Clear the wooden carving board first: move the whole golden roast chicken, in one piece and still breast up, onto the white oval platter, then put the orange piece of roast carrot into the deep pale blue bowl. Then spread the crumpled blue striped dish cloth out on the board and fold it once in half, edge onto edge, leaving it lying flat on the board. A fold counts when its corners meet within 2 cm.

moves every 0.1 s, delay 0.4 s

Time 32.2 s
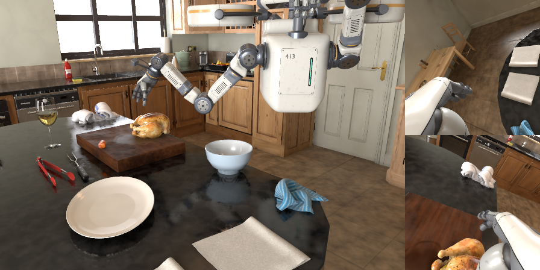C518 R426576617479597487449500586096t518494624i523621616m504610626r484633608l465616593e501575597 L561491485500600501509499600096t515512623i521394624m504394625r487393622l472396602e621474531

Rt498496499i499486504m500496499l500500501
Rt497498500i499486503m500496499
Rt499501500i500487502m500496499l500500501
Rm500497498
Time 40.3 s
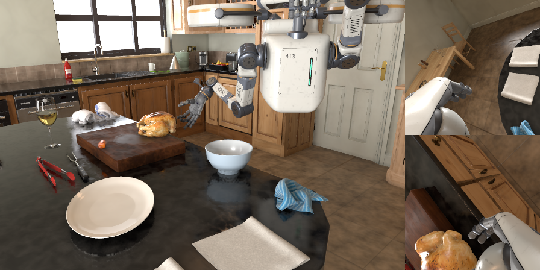C518 R469599646420503440485596523058t519511626i521583625m500585624r484633608l463621588e544586611 L561491485500600501509499600096t515512623i521394624m504394625r487393622l472396602e621474531

hold
hold
hold
Rt498482498i499509500m503511501r502488508l503497504
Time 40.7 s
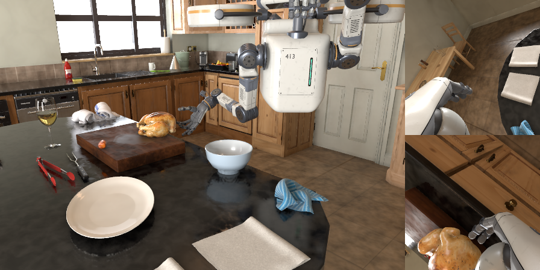C518 R469602643415490448482598509058t519511626i521583625m500585624r484633608l463621588e547588605 L561491485500600501509499600096t515512623i521394624m504394625r487393622l472396602e621474531

Rt498478497i500514499m504514501l504497503
Rt498478496i501514499m503514500r502488507l504496504
Rt498484495i501514497m501512499r501489505l503493507
Ri501513497m500509500
Ri501513496m500507500
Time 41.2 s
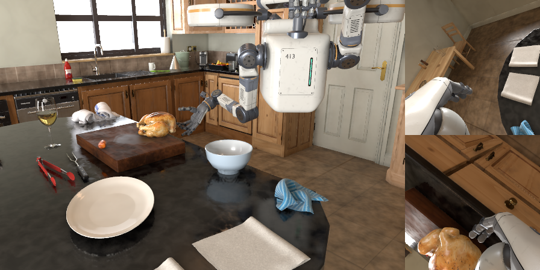C518 R469602643415490448483598509080t517497625i521590625m503594625r486625614l465619591e547588605 L561491485500600501509499600096t515512623i521394624m504394625r487393622l472396602e621474531

Ri501513495m500505500
Ri501513494m500505500
Ri501511495
Ri501508496
